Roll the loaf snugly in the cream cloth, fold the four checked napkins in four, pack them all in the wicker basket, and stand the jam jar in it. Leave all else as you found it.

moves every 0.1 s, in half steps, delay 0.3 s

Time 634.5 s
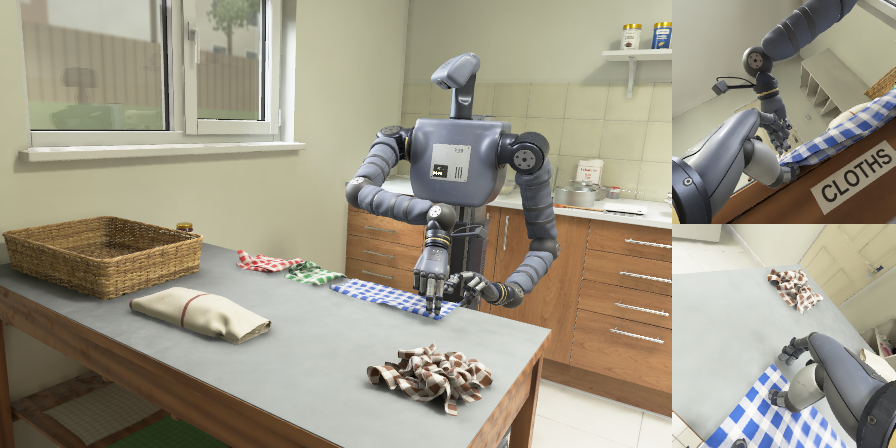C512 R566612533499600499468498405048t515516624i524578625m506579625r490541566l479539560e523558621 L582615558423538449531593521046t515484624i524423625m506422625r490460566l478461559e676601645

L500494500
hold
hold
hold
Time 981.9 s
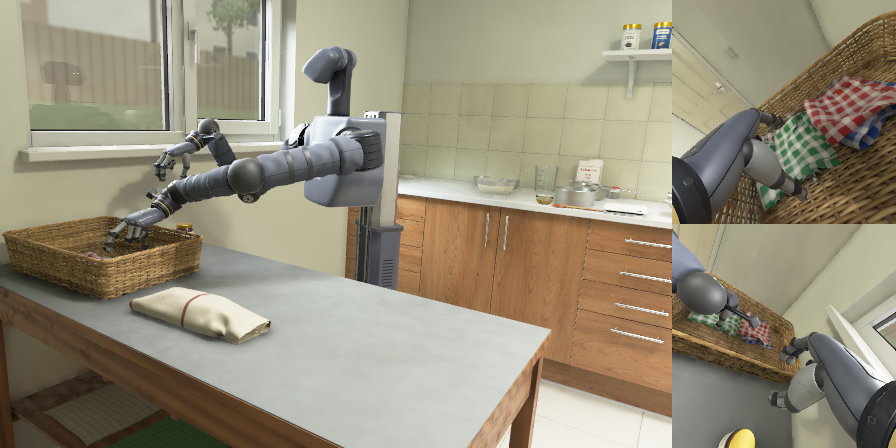C512 R369559661482597482432475431050t515514624i523579625m507579625r490540566l478539559e421577732 L361600586477595477555532577096t515512623i524396625m506394625r490460566l478461560e447543567

hold
hold
hold
hold
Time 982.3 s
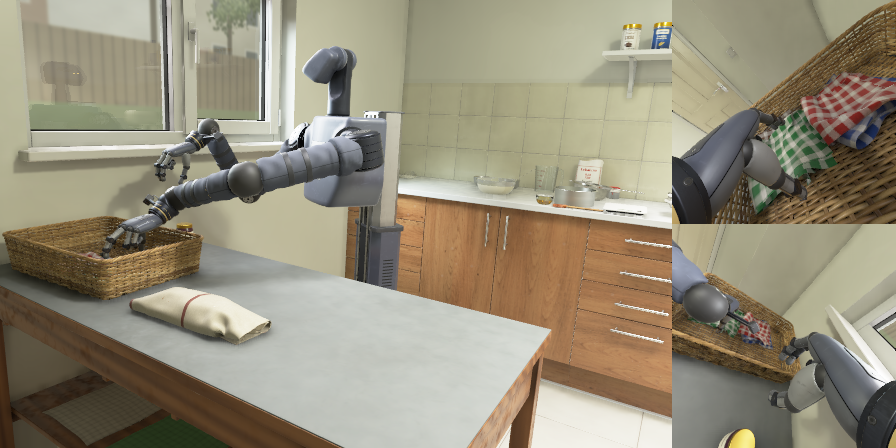C512 R369559661482597482432475431050t515514624i523579625m507579625r490540566l478539559e421577732 L359604586477594475553533578096t515512623i524396625m506394625r490460566l478461560e446545570

L500500500
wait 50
L502504496
L506508492
L508510488500500502500
L508510488
L508512490
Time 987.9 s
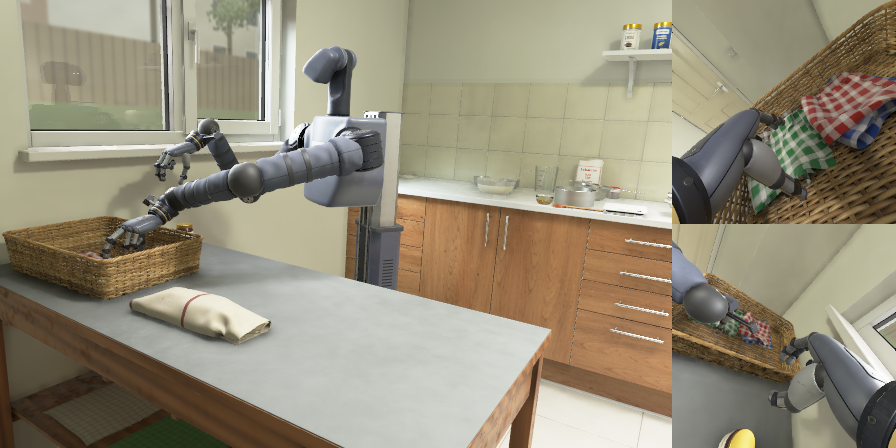C512 R369559661482597482432475431050t515514624i523579625m507579625r490540566l478539559e421577732 L359604586477594475553533578096t515512623i524396625m506394625r490460566l478461560e446545570

L506512490
L502508492
L498504494
L496504494
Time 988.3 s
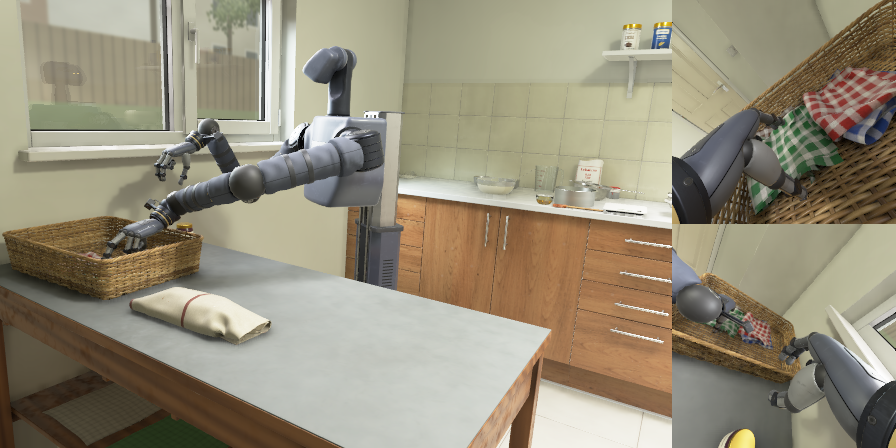C512 R369559660482597482432475431050t515514624i523579625m507579625r490540566l478539559e421577732 L360607583476594475553534578096t515512623i524396625m506394625r490460566l478461560e447547568

L496504494
L496504494
L496504494
L494502498
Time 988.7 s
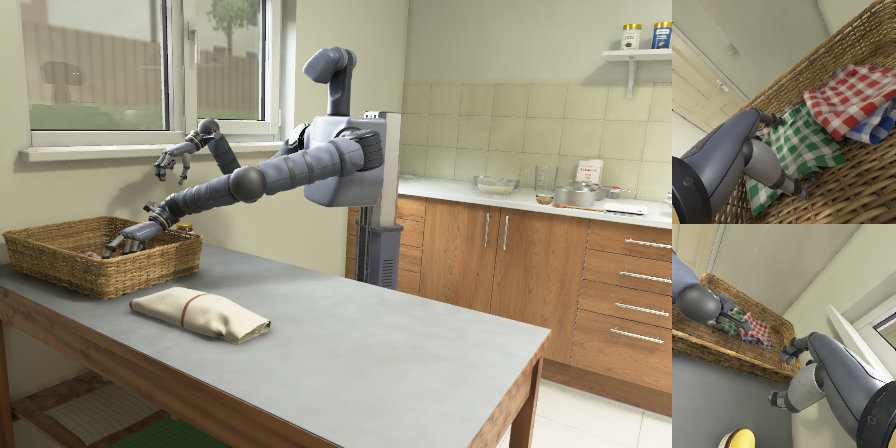C512 R369559661482597482432475431050t515514624i523579625m507579625r490540566l478539559e421577732 L360608581476594475553534578096t515512623i524396625m506394625r490460566l478461560e448547567

L492500504
L492500506
L492500504
L492500506
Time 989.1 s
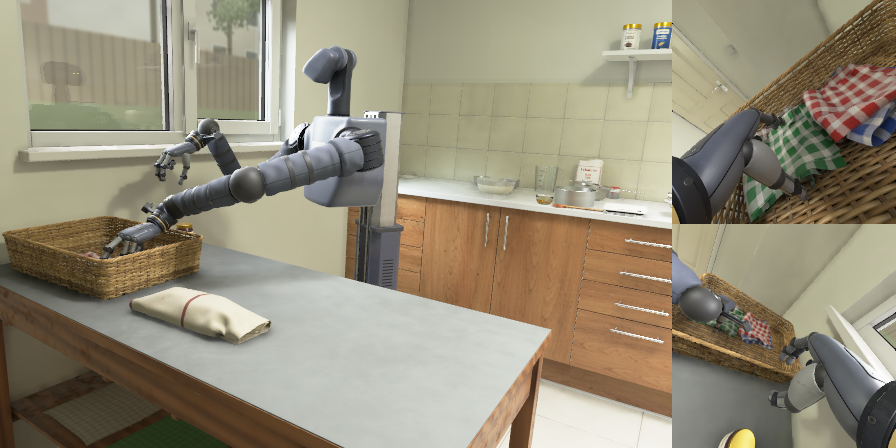C512 R369559660482597482432475431050t515514624i523579625m507579625r490540566l478539559e421577732 L359609580476594475553534578096t515512623i524396625m506394625r490460566l478461560e448548568

L492500506
L492500506
L492500504498500500500
L492500506
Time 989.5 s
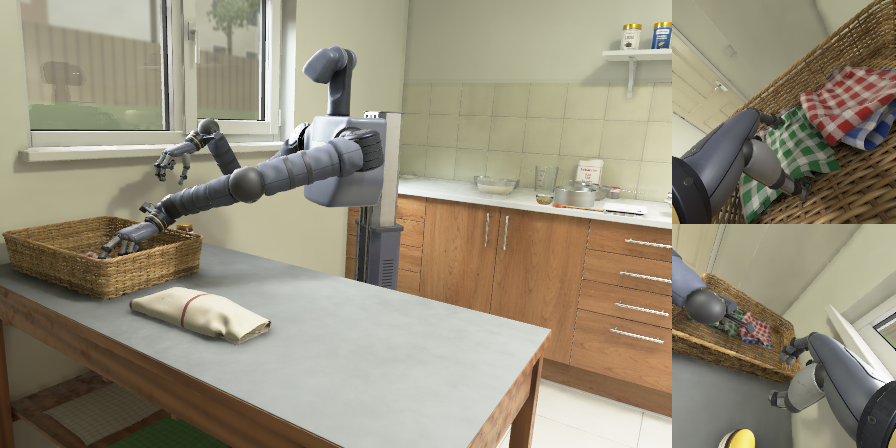C512 R369559661482597482432475431050t515514624i523579625m507579625r490540566l478539559e421577732 L357609582476594475553534578096t515512623i524396625m506394625r490460566l478461560e447548571

L492500506e500510512
L492500504e502514510
L492500504e504514510
L490500506e502510514
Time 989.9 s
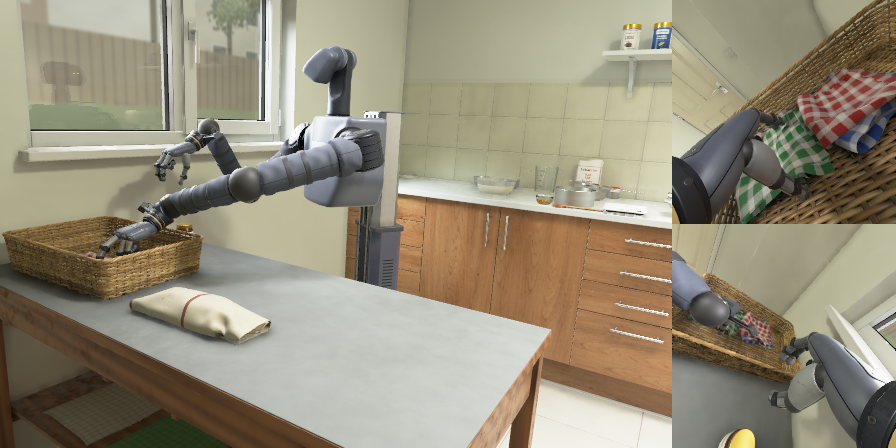C512 R369559661482597482432475431050t515514624i523579625m507579625r490540566l478539559e421577732 L355609583476594475553534577096t515512623i524396625m506394625r490460566l478461560e446549574

L492500506e498508514
L492500506
L492500506
L490500506
